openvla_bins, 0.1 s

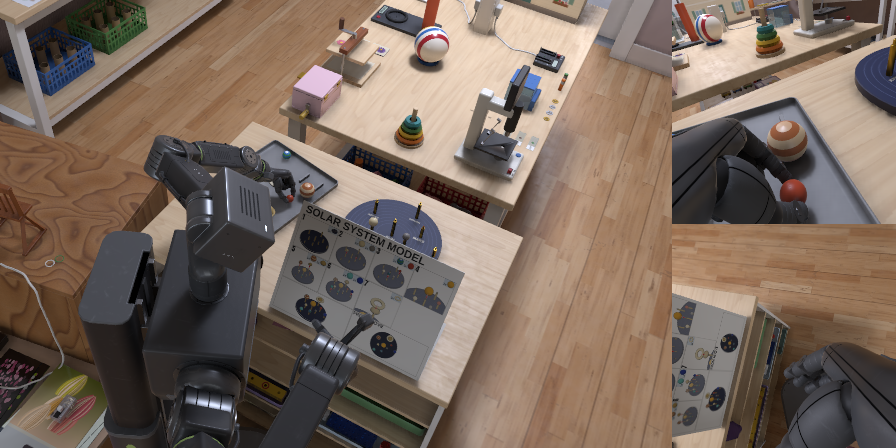R -9 206 1146, -31 -33 89, 45 77 44, 81, tips 13 -10 103, 18 89 104, 3 90 105, -11 90 102, -24 88 86. L -136 -79 1962, 30 82 49, -58 56 -58, 8, tips 12 -25 105, 12 -55 106, 6 -37 56, -8 -35 49, -18 -34 45. Base. Camera 1444, 10 -67 -74

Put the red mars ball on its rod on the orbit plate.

128 128 128 128 128 128 255 128 128 128 128 128 128 128 128 128 128 128 128 128 128 128 136 116 119 128 129 129 0 128 128 128 128 128 128 128 128 128 128 128 128 128 128 128 128 128 128
